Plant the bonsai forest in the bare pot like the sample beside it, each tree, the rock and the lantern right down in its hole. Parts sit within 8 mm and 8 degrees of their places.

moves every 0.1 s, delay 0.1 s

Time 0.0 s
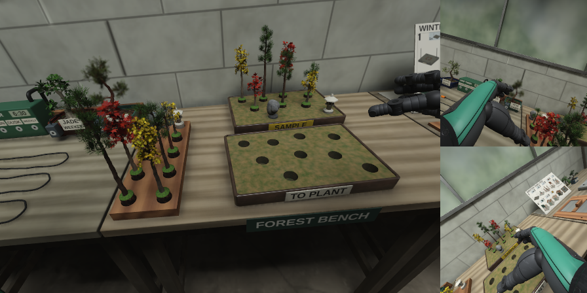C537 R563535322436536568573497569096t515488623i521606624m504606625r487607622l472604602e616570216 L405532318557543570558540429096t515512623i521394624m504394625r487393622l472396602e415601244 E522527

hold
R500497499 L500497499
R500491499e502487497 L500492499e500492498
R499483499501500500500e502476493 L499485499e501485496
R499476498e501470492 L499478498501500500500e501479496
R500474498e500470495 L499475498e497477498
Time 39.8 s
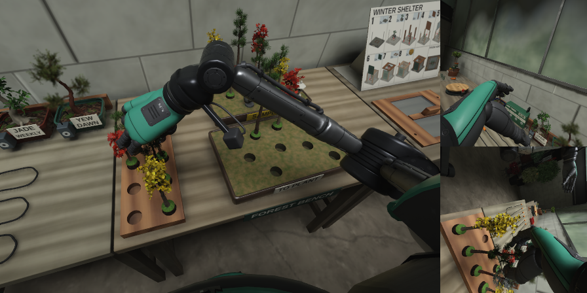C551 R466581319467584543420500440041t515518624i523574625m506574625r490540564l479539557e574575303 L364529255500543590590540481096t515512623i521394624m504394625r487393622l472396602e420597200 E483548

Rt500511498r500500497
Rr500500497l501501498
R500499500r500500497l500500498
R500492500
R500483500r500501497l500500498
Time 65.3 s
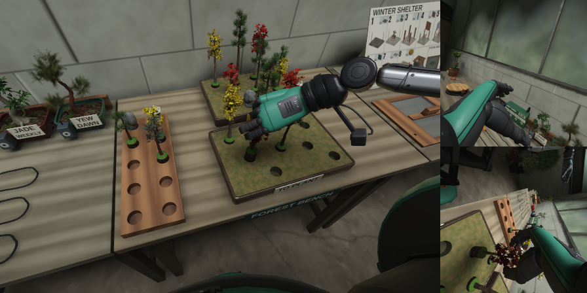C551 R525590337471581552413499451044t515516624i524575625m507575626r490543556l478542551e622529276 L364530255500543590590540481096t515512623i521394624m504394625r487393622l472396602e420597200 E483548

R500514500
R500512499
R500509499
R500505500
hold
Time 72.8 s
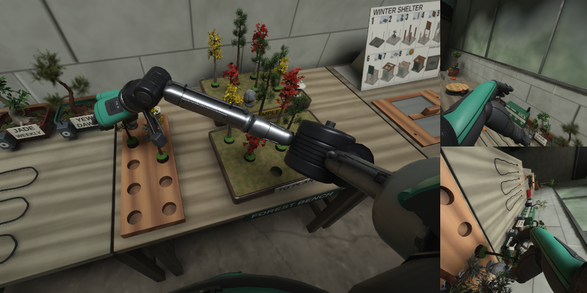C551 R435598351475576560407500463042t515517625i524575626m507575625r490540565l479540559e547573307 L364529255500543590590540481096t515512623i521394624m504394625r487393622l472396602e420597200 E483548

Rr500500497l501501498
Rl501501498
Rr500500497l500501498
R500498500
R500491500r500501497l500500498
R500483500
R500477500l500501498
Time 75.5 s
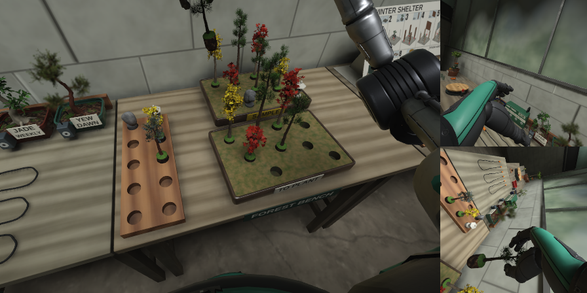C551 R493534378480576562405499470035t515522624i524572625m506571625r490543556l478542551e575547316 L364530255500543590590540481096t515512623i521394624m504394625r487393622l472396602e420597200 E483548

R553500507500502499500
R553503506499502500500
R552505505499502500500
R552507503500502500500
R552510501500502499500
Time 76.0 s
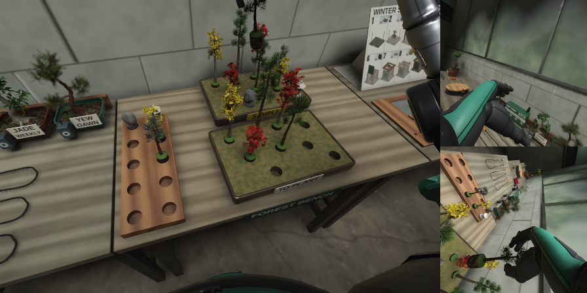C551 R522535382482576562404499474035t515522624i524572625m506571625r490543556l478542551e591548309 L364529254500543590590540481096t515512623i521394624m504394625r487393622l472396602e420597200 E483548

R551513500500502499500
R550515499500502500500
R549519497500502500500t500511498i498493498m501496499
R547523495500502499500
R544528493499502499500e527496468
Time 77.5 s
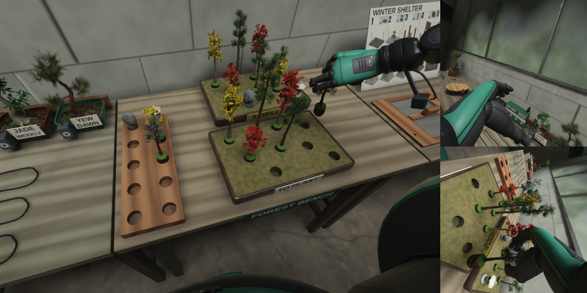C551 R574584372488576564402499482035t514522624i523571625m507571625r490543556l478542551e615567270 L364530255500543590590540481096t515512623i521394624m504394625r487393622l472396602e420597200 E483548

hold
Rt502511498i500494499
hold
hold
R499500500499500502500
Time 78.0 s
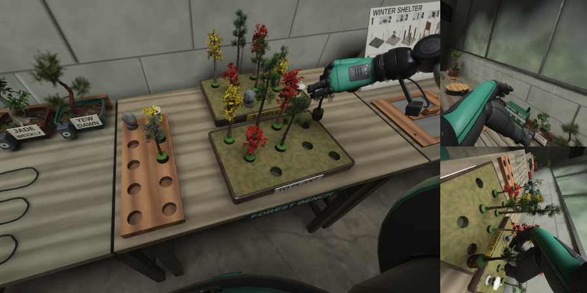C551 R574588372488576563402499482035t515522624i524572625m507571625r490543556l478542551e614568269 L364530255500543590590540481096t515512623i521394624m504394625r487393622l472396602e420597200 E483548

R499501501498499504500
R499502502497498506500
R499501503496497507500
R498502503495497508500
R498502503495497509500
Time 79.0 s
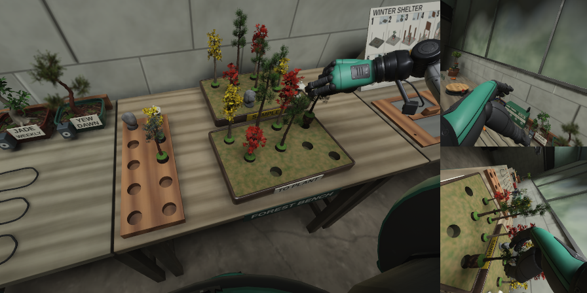C551 R572589373468579553406478476035t515522624i524572625m507571625r490543556l478542551e611570276 L364530255500543590590540481096t515512623i521394624m504394625r487393622l472396602e420597200 E483548

hold
hold
hold
R501505500e502499499
R502512500
R502515500
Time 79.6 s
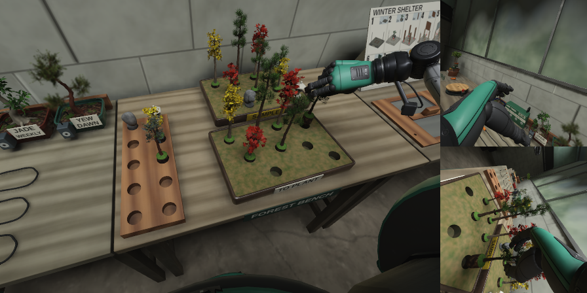C551 R572591374468579553406477476035t515522624i524572625m507571625r490543556l478542551e611569276 L364530255500543590590540481096t515512623i521394624m504394625r487393622l472396602e420597200 E483548

R501515500
R500514500
R500512500
R500508500
R500505500
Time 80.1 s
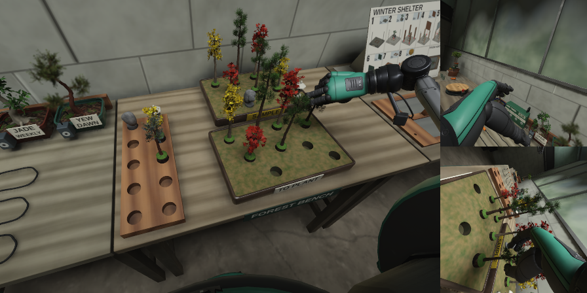C551 R573598374468579553406477476035t515522624i524572625m507571625r490543556l478542551e609572275 L364529255500543590590540481096t515512623i521394624m504394625r487393622l472396602e420597200 E483548

R500503500
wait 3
R501500500t501505500i499497500m500498500
Rt500499500i500499500m500500501
Ri500501500m500501500
Rt500498500i500502500m500502500
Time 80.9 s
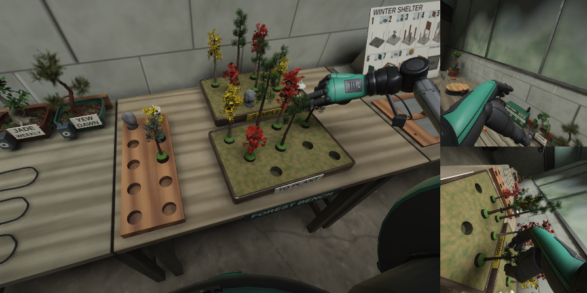C551 R573599374468579553406477476036t515521624i524572625m507572625r490543556l478542551e609572275 L364530255500543590590540481096t515512623i521394624m504394625r487393622l472396602e420597200 E483548

Rt500498500i500502500m500503499
R500499499t500497500i500503500m500503500
Rt500492500i500508500m500508500r500498504l500499503
Rm500508500
Rr500498507l501498506
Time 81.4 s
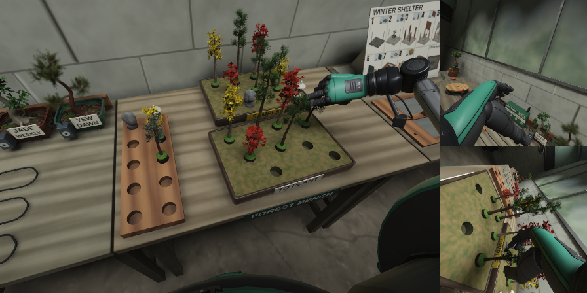C551 R573599373468579553406478476045t514517624i524577625m507576625r490543556l478541551e609572275 L364529255500543590590540481096t515512623i521394624m504394625r487393622l472396602e420597200 E483548

Ri500502500m499502500
Rt501499500l500500503
Rr500500502l500500502
Rr500500503l500500502
Re496504501
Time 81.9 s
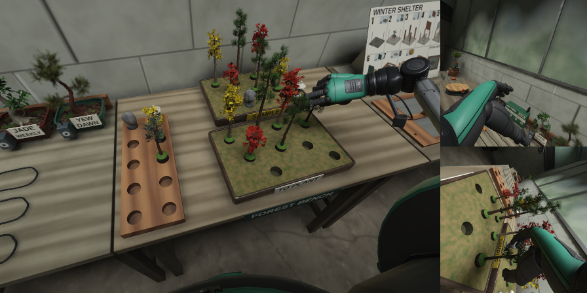C551 R573599373468579553406478476055t515512624i524582625m506582625r490541563l478540558e609572275 L364529255500543590590540481096t515512623i521394624m504394625r487393622l472396602e420597200 E483548

Re489512502
Re484517504
Re481518505
Re485513504
hold
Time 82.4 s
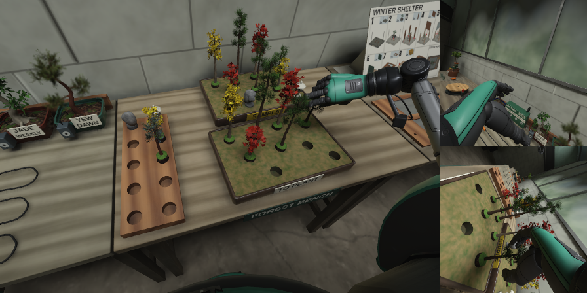C551 R573599373468578553406477476055t515511624i524582625m506582625r490541566l478539559e603578276 L364530255500543590590540481096t515512623i521394624m504394625r487393622l472396602e420597200 E483548

R500500500
hold
hold
R503493495
R506486490
R508479486
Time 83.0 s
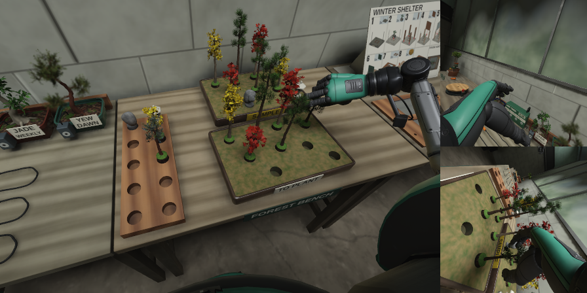C551 R573598373468579553406478476055t515511624i524582625m506582625r490541566l478539559e602580276 L364530255500543590590540481096t515512623i521394624m504394625r487393622l472396602e420597200 E483548

R509473484
R508466487
R505460493
R496456500499501500500
R486454507500502499500
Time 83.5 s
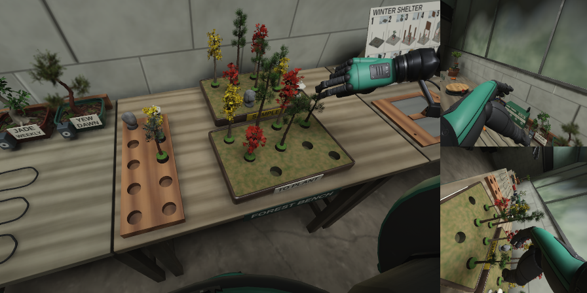C551 R577582366468578553406478476056t515511624i524582625m506582625r490541566l478539559e606577273 L364529255500543590590540481096t515512623i521394624m504394625r487393622l472396602e420597200 E483548

R475457511500502498500
R467461512500503498500
R460467511500504498500
R456473509500504498500
R452478506500504499500
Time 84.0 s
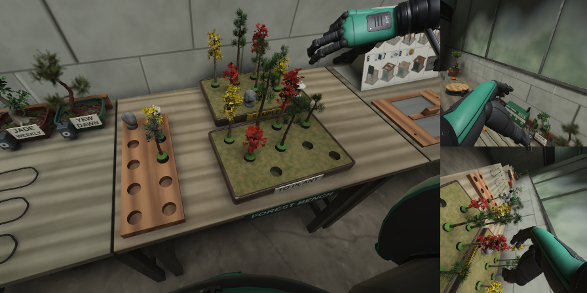C551 R564560371474580554404481481056t515511624i524582625m506582625r490541566l478539559e607568283 L364530255500543590590540481096t515512623i521394624m504394625r487393622l472396602e420597200 E483548

R450482504500504499500
R448487503500504498500
R446491501501504498500
R446494499501504499500
R446497498500504499500
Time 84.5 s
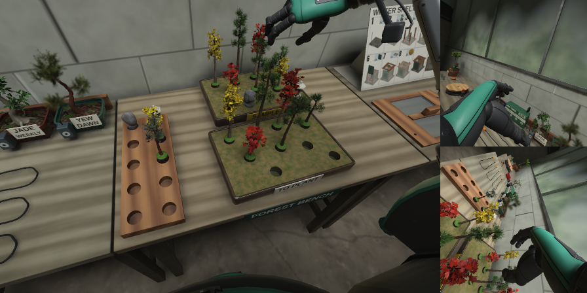C551 R537552373482581555402486489056t515511624i524582625m506582625r490541566l478539559e602563293 L364530255500543590590540481096t515512623i521394624m504394625r487393622l472396602e420597200 E483548

R446500497500504498500
R445502496501504498500
R445505495501503499500
R446507494500503499500
R447510494500503498500
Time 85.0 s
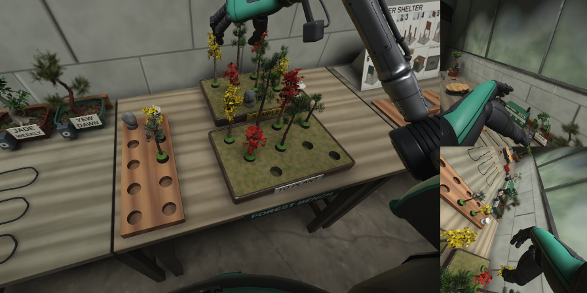C551 R508552371489582556401489496056t515511624i524582625m506582625r490541566l478539559e588564304 L364530255500543590590540481096t515512623i521394624m504394625r487393622l472396602e420597200 E483548

R448511493500503498500
R449513493500504499500
R449515492500504499500
R450518492500503498500
R451520492500503498500
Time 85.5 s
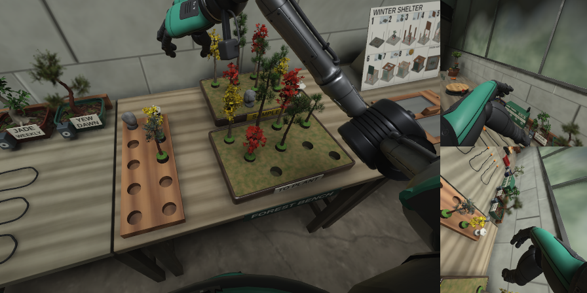C551 R481558367496583556400493503056t515511624i524582625m506582625r490541566l478539559e569565311 L364530255500543590590540481096t515512623i521394624m504394625r487393622l472396602e420597200 E483548

R452522492500503499500
R452524492500502499500
R454526493500502498500
R455528493500503498500
R457531494500503499500
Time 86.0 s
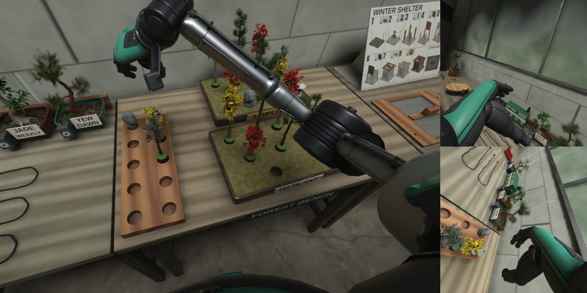C551 R455570363502583556400497509056t515511624i524582625m506582625r490541566l478539559e549567311 L364530255500543590590540481096t515512623i521394624m504394625r487393622l472396602e420597200 E483548

R459534495501502499500
R462538496500502499500
R465540498
R472539502500501500500
R480536505e485497496
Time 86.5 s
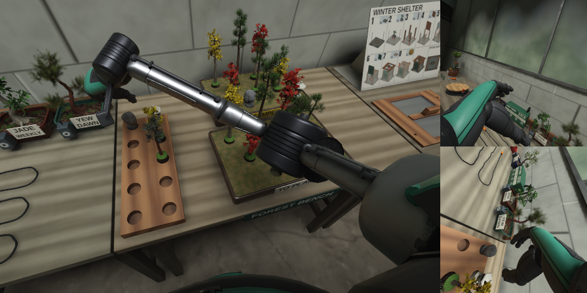C551 R434588361507583556401499514056t515511624i524582625m506582625r490541566l478539559e532568306 L364530255500543590590540481096t515512623i521394624m504394625r487393622l472396602e420597200 E483548

R489529506e494492502
R497521507e499493503
R500511505e500496502
hold
hold
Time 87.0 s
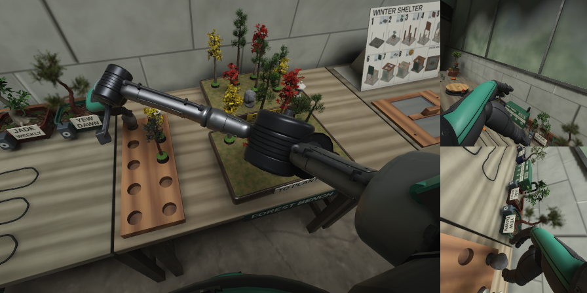C551 R428602364507583556401499514056t515511624i524582625m506582625r490541566l478539559e527565306 L364530255500543590590540481096t515512623i521394624m504394625r487393622l472396602e420597200 E483548

hold
hold
hold
R501507505
R502514511e498497501
R502519514e497494503
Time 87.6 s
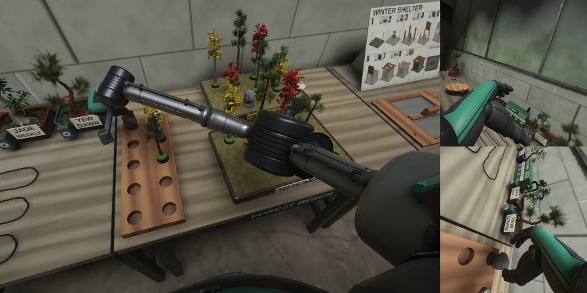C551 R428603365507583556401499514056t515511624i524582625m506582625r490541566l478539559e527565306 L364530255500543590590540481096t515512623i521394624m504394625r487393622l472396602e420597200 E483548

R502520514501500500500t500502500i500498500m500498500e496492503
R502519512t500505500e495493501
R501513509t500502500e495493501
R501507505
Rt500499500
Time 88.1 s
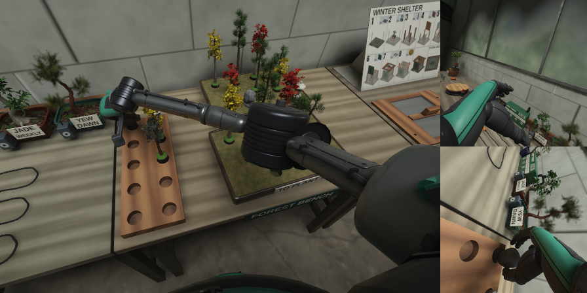C551 R429613372508582557401499514051t515514624i524580625m506580625r490541566l478539559e525562306 L364530255500543590590540481096t515512623i521394624m504394625r487393622l472396602e420597200 E483548

R500500500
Rt500502500i500497500m500498500
Rt500505500i500495500m500495500
Ri500495500
Rt500499500i500495500m500496500
Rt500498500i500495500m500496500
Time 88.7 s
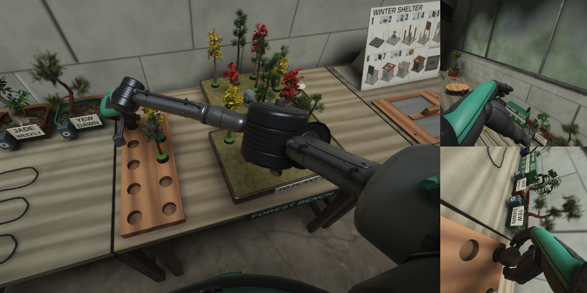C551 R429613372507582557401499514045t515516624i524576625m506576625r490541566l478539559e525561307 L364530255500543590590540481096t515512623i521394624m504394625r487393622l472396602e420597200 E483548

Ri500495500m500496500
Ri500495500m500496500
Ri500495500m500496500
Ri500495500m500496500
Ri500495500m500496500
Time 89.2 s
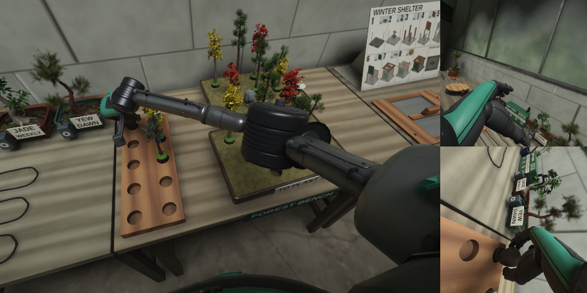C551 R429613372507582557401499514040t515514624i524569625m506570625r490541566l478539559e525561307 L364530255500543590590540481096t515512623i521394624m504394625r487393622l472396602e420597200 E483548

Ri500499500m500496500
Rm500496500
Rt500505500i500498500m501500500
Rt500510499i499495499m500499499r500500499l500500499
Rt501514498i499493498m500496498r500500497l501500497
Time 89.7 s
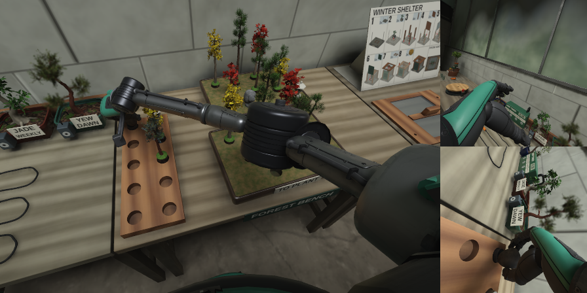C551 R429613372507582557401499514038t515513624i524566626m506566625r490541566l478539559e525561307 L364530255500543590590540481096t515512623i521394624m504394625r487393622l472396602e420597200 E483548

Rm500494498
Rt501513498i499492498m500493498r500500497
Rr500500497l500500498
Rl500500498
Rr500500497l500501498
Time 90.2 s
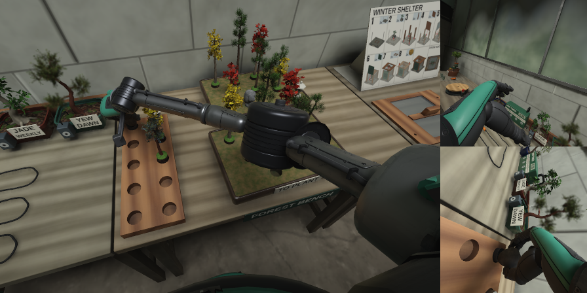C551 R429613372507582557401499514035t515516624i524565626m506567625r490540562l479540556e525561307 L364530255500543590590540481096t515512623i521394624m504394625r487393622l472396602e420597200 E483548

hold
R500498500r500501497l500501498
R500491500e502493505
R500483500e504487508
R500477500r499501498l500501498e505487508
R500472499
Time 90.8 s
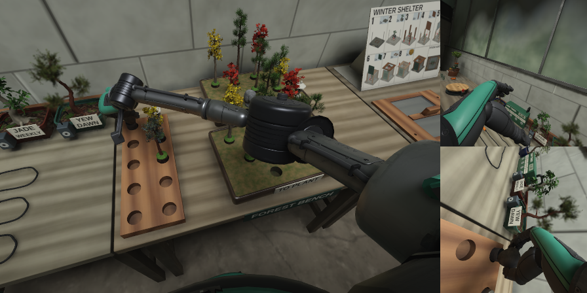C551 R429610372507582557401499514035t515516624i524565626m506566625r490541558l478541553e526559308 L364530255500543590590540481096t515512623i521394624m504394625r487393622l472396602e420597200 E483548

R500464499
R500456499
R505451498500498500500
R512450496500497500500
R522453492500496500500
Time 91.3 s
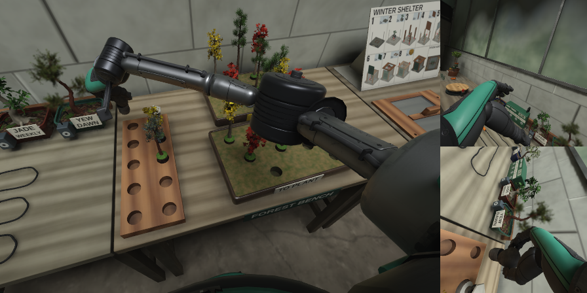C551 R430590371507582557401499513035t515516624i524565626m506566625r490542556l478542551e530551313 L364530255500543590590540481096t515512623i521394624m504394625r487393622l472396602e420597200 E483548

R530458488499495500500
R537464486499495500500
R542469485500494499500
R545475483500494499500
R547480482499494500500
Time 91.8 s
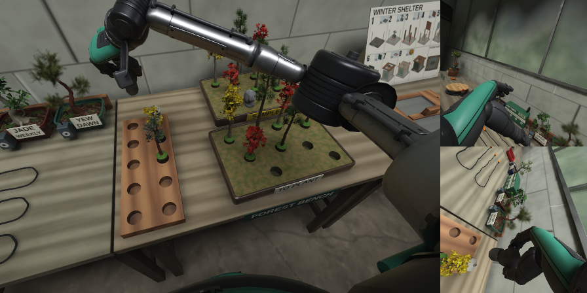C551 R443570365502582557400499505035t515516624i524565626m506566625r490542556l478542551e549547318 L364530255500543590590540481096t515512623i521394624m504394625r487393622l472396602e420597200 E483548

R548485481499494500500
R549488481500494499500
R550491481500494499500
R550493481499494499500
R550496480499494499500
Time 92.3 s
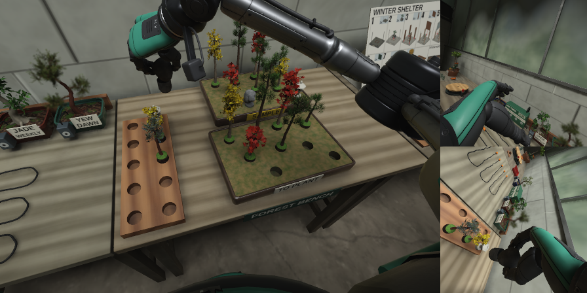C551 R472560355495582557400499492035t515516624i524565626m506566625r490542556l478542551e576547315 L364530255500543590590540481096t515512623i521394624m504394625r487393622l472396602e420597200 E483548

R551499480499494500500
R551501480499494500500
R550503480499494499500
R550506480499494499500
R550508481499494500500
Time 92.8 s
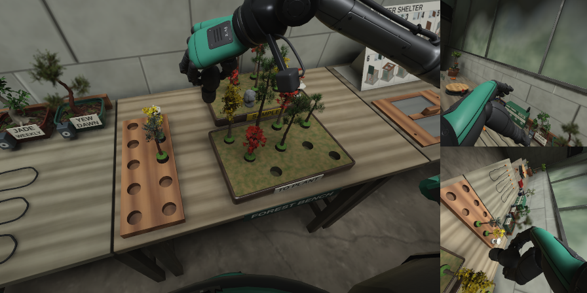C551 R498560344489582556402499481035t515516624i524565626m506566625r490542556l478542551e604544300 L364529255500543590590540481096t515512623i521394624m504394625r487393622l472396602e420597200 E483548

R549511481499493500500
R548514481500493499500
R547519481500493499500
R546523483499494500500e516463445
R542529485499494500500e508475456
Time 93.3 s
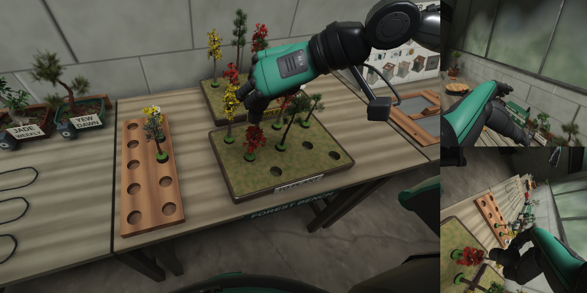C551 R524567333482582554405500468035t515516624i524565626m506566625r490542556l478542551e624526271 L364529255500543590590540481096t515512623i521394624m504394625r487393622l472396602e420597200 E483548

R537534487499494500500
R529542490499494500500
R521546493500495499500
R512546496500497499500
R504541498
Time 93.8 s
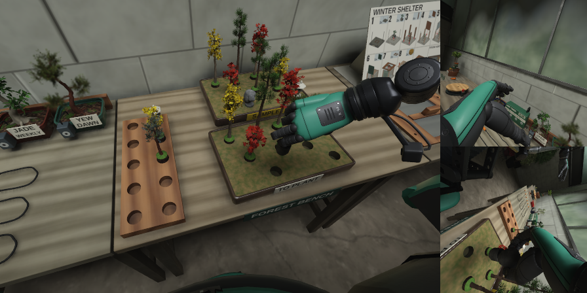C551 R541587327476582551409499459035t515516624i524565626m506566625r490542556l478542551e627519257 L364529255500543590590540481096t515512623i521394624m504394625r487393622l472396602e420597200 E483548

R500531499
R500521499
R500510499
hold
hold
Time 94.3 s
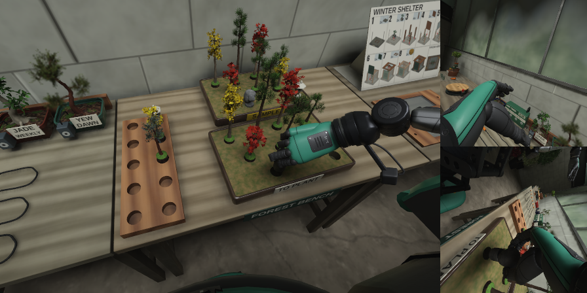C551 R542602327476582551409499458035t515516624i524565626m506566625r490542556l478542551e626523261 L364529255500543590590540481096t515512623i521394624m504394625r487393622l472396602e420597200 E483548

R500499500
hold
hold
R500505501
R499512501
R499515501
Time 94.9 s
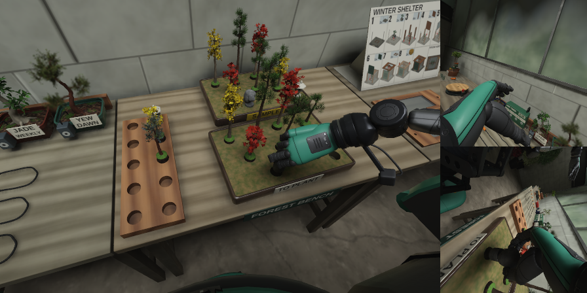C551 R542604327476582551409499458035t515516624i524565626m506566625r490542556l478542551e626523262 L364529255500543590590540481096t515512623i521394624m504394625r487393622l472396602e420597200 E483548

R500514500
R500513500
R501512499
R500508499
R500505500
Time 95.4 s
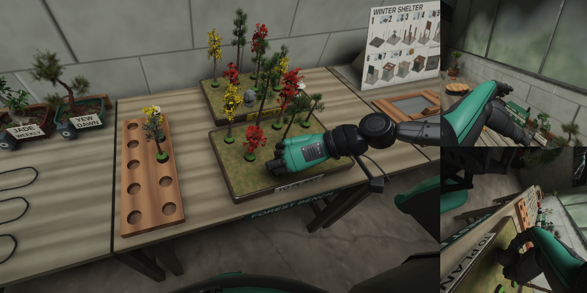C551 R542612327476583551409499458035t515516624i524565626m506566625r490542556l478542551e626527265 L364529255500543590590540481096t515512623i521394624m504394625r487393622l472396602e420597200 E483548

R500502500
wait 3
Rt500507499i500497499m500497499
Rt500501500i500499500m500499500
R500500500t500499500i500501500m500501500
Rt500499500i500502500m500502500
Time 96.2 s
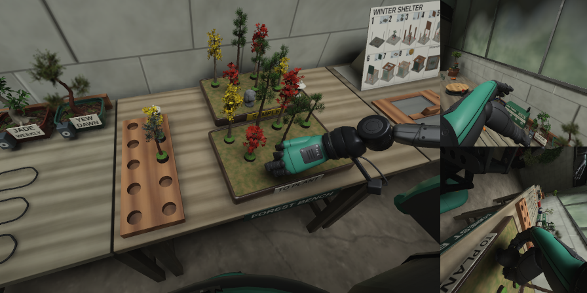C551 R542613327476583551409499458036t515515624i524565626m507567625r490542556l478542551e626527266 L364529255500543590590540481096t515512623i521394624m504394625r487393622l472396602e420597200 E483548

Rt500498500i500502500m500503500
Rt500497500i500503500m500503500
Rt500493500i499512500m500512500r500499504l501498502
Ri499515500m500513500l501497503
Rt500497500i500511499r501497504l500498505
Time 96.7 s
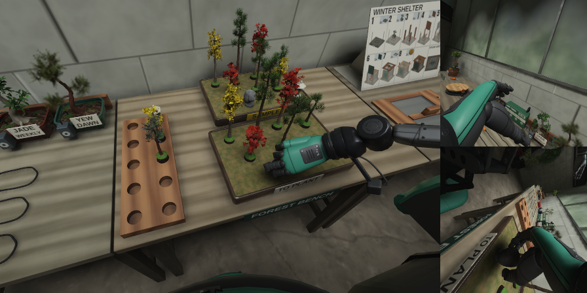C551 R542613327476583551409500458046t515511624i524571626m507572625r490542557l478541551e626527266 L364529255500543590590540481096t515512623i521394624m504394625r487393622l472396602e420597200 E483548

Rt500502500r500499505l500499504
Rt500504500
Rr500501503l501500502
Rr500500502l501500502
Rr500500502
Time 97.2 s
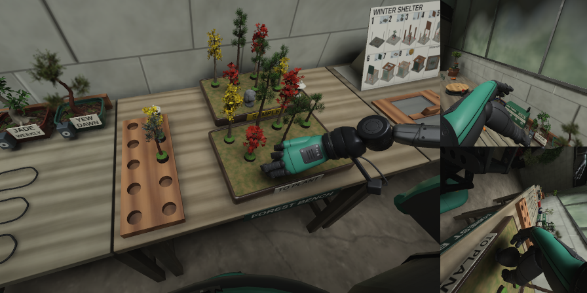C551 R542613327476583551409500458056t515511624i524582625m507583625r490540565l479539558e626527266 L364529255500543590590540481096t515512623i521394624m504394625r487393622l472396602e420597200 E483548

Rl500500502
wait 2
R502493496
R504485491
R506479487
R506476486
